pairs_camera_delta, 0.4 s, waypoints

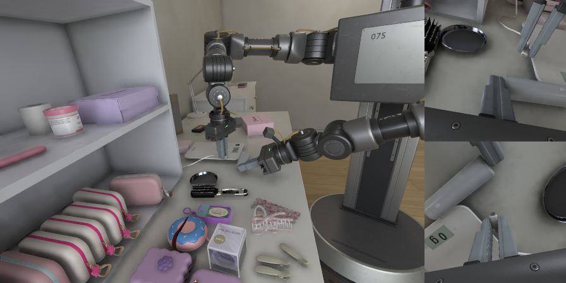R 38 45 737, 10 92 38, -62 35 -70, 10. L 98 84 681, -81 36 46, 32 -39 86, 0. Camera 368, -10 -92 -38

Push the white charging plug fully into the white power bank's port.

R: position x=+25 y=-18 z=+31 rotation rx=+2.6 ry=+23.8 rz=+9.8 grip=-10 | L: position x=+0 y=+0 z=+0
